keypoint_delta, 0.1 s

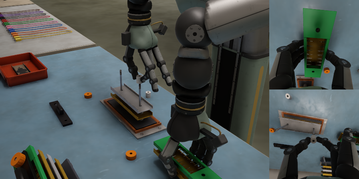R 10 331 752, 0 100 -1, 70 -1 -72, 12, tips 0 -17 144, 23 87 141, 0 12 146, -23 78 145. L 107 450 520, 0 100 0, -87 -1 -49, 46, tips 0 34 145, 23 -30 146, 0 -30 146, -23 -30 147. Base. Camera 488, -1 45 90, 100 1 0

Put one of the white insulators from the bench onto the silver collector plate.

R501506500507500491491500507t500508496i500502499m500488495r500500500 L500499500513501508488500493t500476494i500513497m500513497r500513497 B500500500
